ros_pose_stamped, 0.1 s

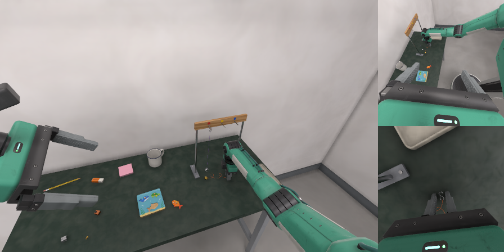R 696 -434 12, -1 -1 -100, -98 21 1, 22. L 405 84 555, 17 -73 -66, -98 -5 -19, 110. Camera 140 -27 804, 79 -25 -57, -30 -95 0
right_pose: {position: {x: 0.6960, y: -0.4342, z: 0.0123}, orientation: {x: 0.630, y: -0.777, z: 0.001, w: 0.009}}
right_gripper: {position: 0.0224}
left_pose: {position: {x: 0.4050, y: 0.0840, z: 0.5549}, orientation: {x: 0.635, y: -0.655, z: 0.351, w: 0.212}}
left_gripper: {position: 0.1100}

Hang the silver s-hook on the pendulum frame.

right_pose: {position: {x: 0.6962, y: -0.4341, z: 0.0111}, orientation: {x: 0.630, y: -0.777, z: 0.001, w: 0.010}}
left_pose: {position: {x: 0.4052, y: 0.0840, z: 0.5548}, orientation: {x: 0.635, y: -0.655, z: 0.351, w: 0.211}}
